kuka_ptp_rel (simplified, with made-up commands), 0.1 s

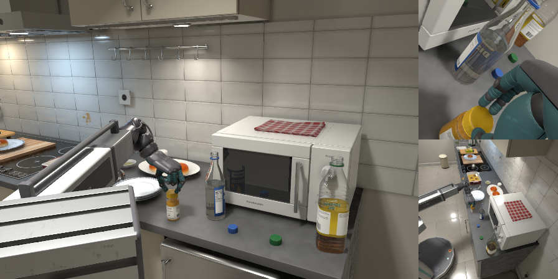R joints 25 95 125 -38 -97 91, 550 -357 113, -1 -2 -100, -50 -86 2, 26, tips 15 27 121, 24 69 123, 6 68 122, -8 30 73, -17 31 65. Torso joints 672. Camera -473 -201 565, 93 -26 -27, -28 -96 -2

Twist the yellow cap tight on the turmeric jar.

PTP_REL {A1 0.06, A2 0.48, A3 0.0, A4 -0.02, A5 -0.32, A6 -0.33}
GRIP(24.0)
SET_thumb({thumb_x -0.7, thumb_y -2.9, thumb_z 0.6})
SET_index({index_x -0.1, index_y 2.0, index_z 0.5})
SET_middle({middle_x -0.1, middle_y 1.4, middle_z 0.2})
